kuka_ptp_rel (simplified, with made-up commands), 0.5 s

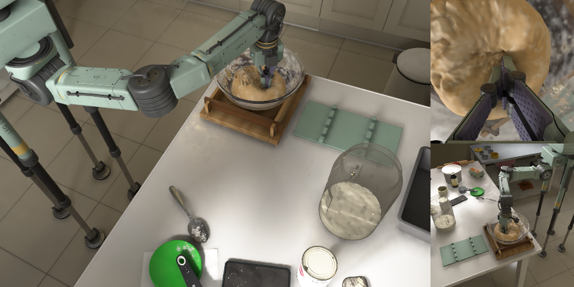R joints -8 101 -89 73 100 -93 118, 665 432 85, 2 1 -100, 60 80 2, 0. Torso joints 587. Base. Camera 1069 -302 912, -39 45 -81, 81 58 -6

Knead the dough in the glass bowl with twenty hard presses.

PTP_REL {A1 2.06, A2 2.25, A3 1.91, A4 -0.18, A5 1.48, A6 -2.44, A7 -1.74}
SET_torso({t1 1.9})
